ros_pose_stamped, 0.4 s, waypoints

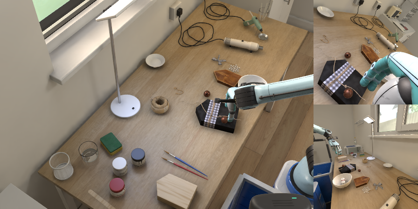R 190 416 205, 0 1 -100, 90 44 1, 57, tips 18 17 148, 28 92 149, 7 93 149, -12 48 78, -26 47 71. Camera -764 165 1346, 55 35 -76, 54 -84 0
pose: {position: {x: 0.1898, y: 0.4157, z: 0.2051}, orientation: {x: -0.528, y: -0.849, z: -0.006, w: 0.001}}
gripper: {position: 0.0573}
thumb: {thumb_x: 0.0181, thumb_y: 0.0172, thumb_z: 0.1482}
index: {index_x: 0.0281, index_y: 0.0917, index_z: 0.1494}
middle: {middle_x: 0.0071, middle_y: 0.0929, middle_z: 0.1492}
ring: {ring_x: -0.0120, ring_y: 0.0477, ring_z: 0.0785}
little: {little_x: -0.0258, little_y: 0.0467, little_z: 0.0707}

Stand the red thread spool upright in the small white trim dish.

pose: {position: {x: 0.3118, y: 0.4108, z: 0.1851}, orientation: {x: -0.371, y: -0.928, z: -0.020, w: -0.003}}
gripper: {position: 0.0447}
thumb: {thumb_x: 0.0181, thumb_y: 0.0253, thumb_z: 0.1472}
index: {index_x: 0.0280, index_y: 0.0862, index_z: 0.1485}
middle: {middle_x: 0.0071, middle_y: 0.0873, middle_z: 0.1481}
ring: {ring_x: -0.0120, ring_y: 0.0476, ring_z: 0.0792}
little: {little_x: -0.0255, little_y: 0.0467, little_z: 0.0706}
